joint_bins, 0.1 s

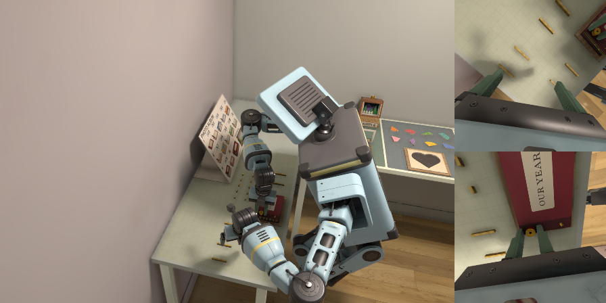R joints 117 5 -104 115 -97 78 -153, 321 40 45, 0 0 -100, -99 11 0, 27. L joints 93 74 -68 131 -92 73 -12, 407 259 113, 14 -32 -94, -92 -38 -1, 106. Torso joints 401. Base. Camera 333 1130 1222, 10 -78 -61, -99 -13 0

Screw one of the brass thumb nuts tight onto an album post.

128 128 128 128 128 128 123 61 128 128 128 128 128 128 128 247 128 128 128 128
